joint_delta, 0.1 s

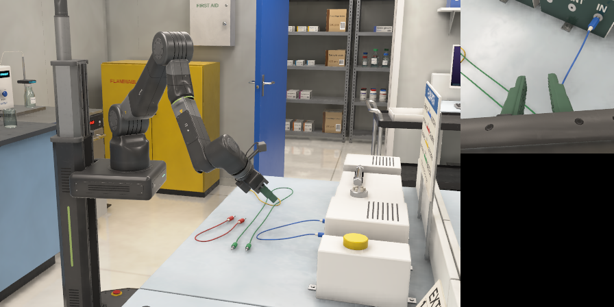R joints 49 59 82 -118 -53 -122, 592 -327 112, 59 40 -70, 49 -87 -9, 28. Torso joints 481. Base. Camera 637 -1873 598, -10 97 -22, 99 11 1

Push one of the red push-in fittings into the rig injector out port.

R527505499439444436500 B500500500
